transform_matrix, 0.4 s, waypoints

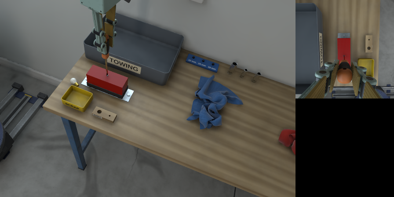R 785 367 255, 0 0 -100, -13 -99 0, 31. Camera 1084 -180 825, -12 57 -81, 92 37 12
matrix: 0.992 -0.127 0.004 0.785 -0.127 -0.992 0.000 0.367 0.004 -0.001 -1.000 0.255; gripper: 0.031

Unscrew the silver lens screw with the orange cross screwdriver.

matrix: 0.993 -0.119 0.001 0.785 -0.119 -0.993 -0.001 0.367 0.001 0.001 -1.000 0.257; gripper: 0.022
